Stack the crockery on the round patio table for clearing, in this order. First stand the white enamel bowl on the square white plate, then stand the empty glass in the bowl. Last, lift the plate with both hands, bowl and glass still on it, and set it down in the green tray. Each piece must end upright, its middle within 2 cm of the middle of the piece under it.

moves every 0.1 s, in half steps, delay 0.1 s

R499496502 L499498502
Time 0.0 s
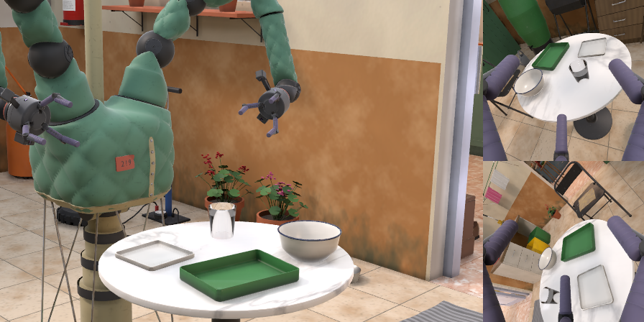C513 R402581669580516442440530426102e342489731 L511592786463517409407489535102e504501863

L499496502
hold
Re501502505 Le496502500
hold
Re502506515 Le490506501
hold
R499496502e505510524 Le483508501
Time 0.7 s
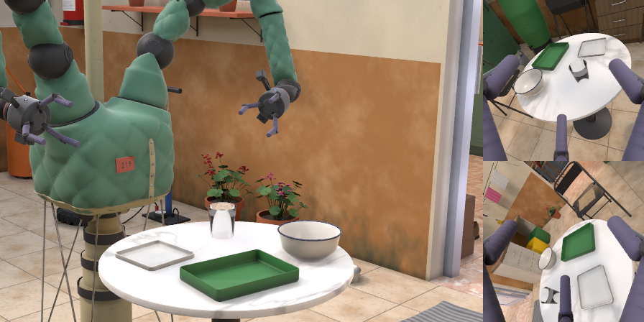C513 R402581669580516442440529426102e342489732 L511592786463518409407489535102e503502863

Re504510528 Le478510501
Re506514534 L499496502e476512502
Re505516535 Le475514503
Re505516538 Le473514502
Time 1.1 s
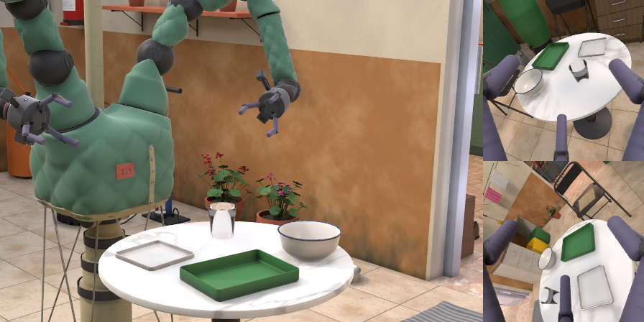C513 R402581669580516442440529426102e343490736 L511592786463518409407489535102e500503863

Re505518538 Le472516504
Re505520543 Le470518503
Re504524544 Le467520504
Re505526547 Le465522505
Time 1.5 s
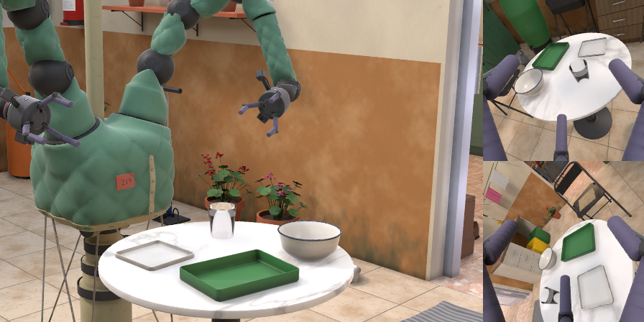C513 R402581669580516442440530426102e344493742 L511592786463518409407489535102e496505864

Re505528550 Le465524505
Re505528547 Le465524505
Re504530544 Le466524506
Re504532544 Le466526506
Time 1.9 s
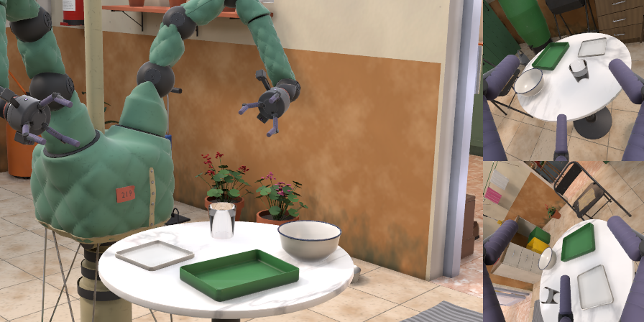C513 R402581669580516442440530426102e344497750 L511592786463518409407489535102e490508865

Re503534546 Le466528506
Re505538547 Le464530506
Re504538544 Le465530505
Re502534539 Le469528505
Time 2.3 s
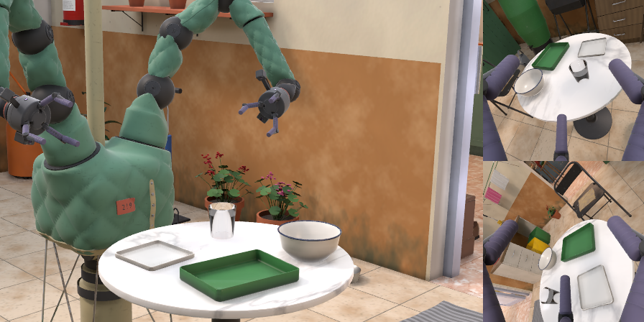C513 R402581669580516442440530426102e345501757 L511592786463518409407489535102e485512865

Re502534536 Le471528506
Re501538538 Le471530506
Re500542539 Le468534507
R499498502e500546542 Le465538507
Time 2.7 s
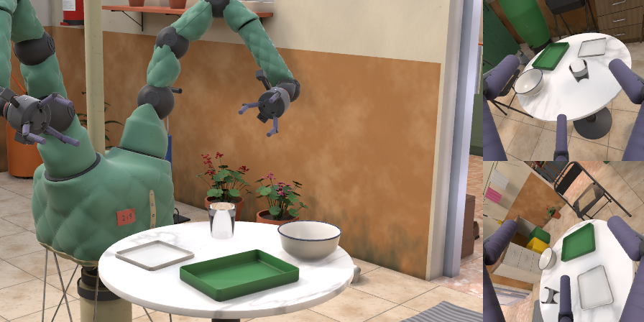C513 R402581669580516442440529426102e345507763 L511592786463518409407489535102e480517866

Re501544538 Le468536507
Re499540532 L497498501e474532505
Re501532526 Le479528504
Re500526519 Le485522502
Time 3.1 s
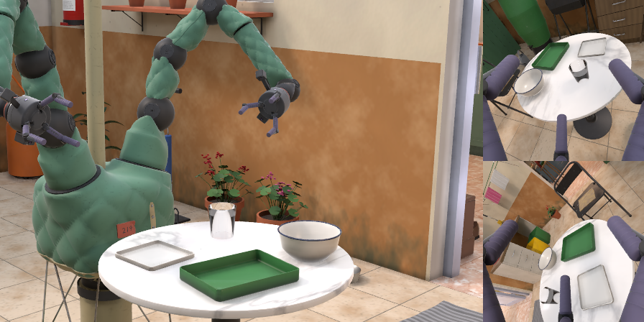C513 R402581669580516442440529426102e345513770 L511592786463518409407489535102e474522867

R499498502e501522514 Le487520502
Re499518509
L499500502
hold
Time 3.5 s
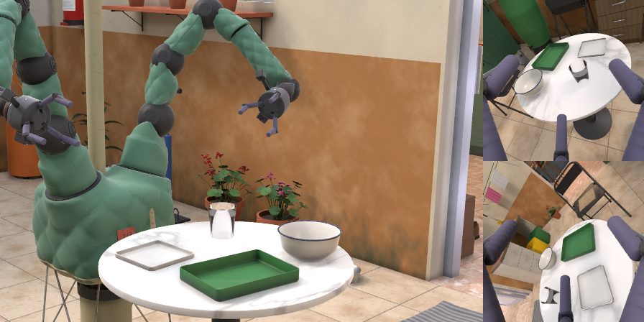C513 R402581669580516442440529426102e345517773 L511592786463518409407489536102e472525868

L499498502
hold
hold
R512506503496496502500 L494506490501502494500
R532514505492492505494 L488518477504504489500
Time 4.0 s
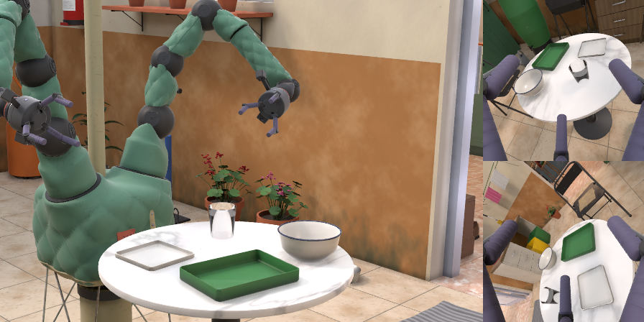C513 R402581669580516442440529426102e345518773 L511592786463518409407489536102e471526868

R561528506489486510500 L478534454507506481500
R586538507485480514488 L471546436509510473500
R609548509480474518500 L464558420513512466500
R624554511476472521483 L458564410515514460500
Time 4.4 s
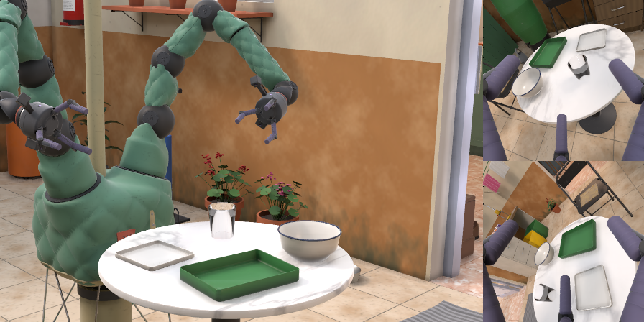C513 R412586670583517447444522420101e345519769 L508597779462525411408497539102e472526866

R630558512475470522500 L457570404516514458500
R633560514474468524493 L455572403517516456500
R633560514474468524500 L456572402517516456500
R633560514474468524494 L455572401517514456500
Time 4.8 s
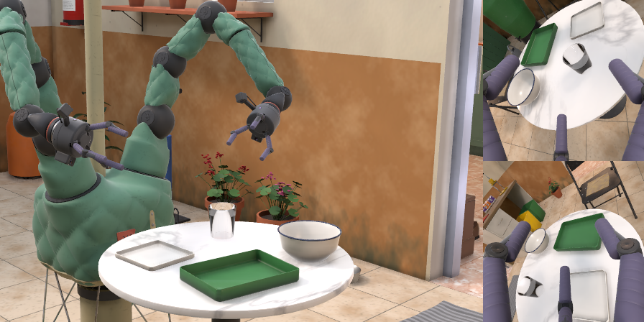C513 R432595671588521458457504410079e347523756 L502608764462540417413513547102e475528861

R635560515475468522500 L456572399515514455500
R633560514474468524495 L456572402515514455500
R633560514474470524500 L459566408516514458500
R634560513474470524494 L465558418514512462500
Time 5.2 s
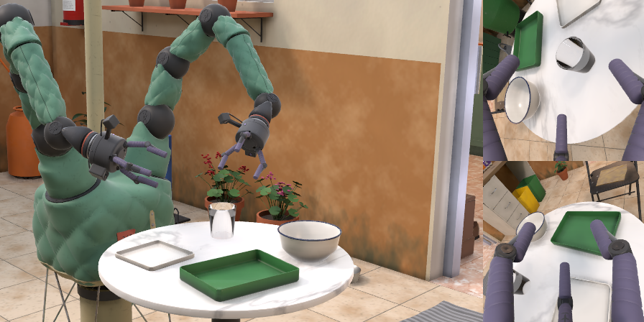C513 R453605673591528470473487405069e355528743 L495620748466556424422528556102e478529851

R635560515475470522500 L471546436511510469500
R634560513475468522494 L479532453507506476500
R634560513475468522500 L487518471
R633560512474468524494
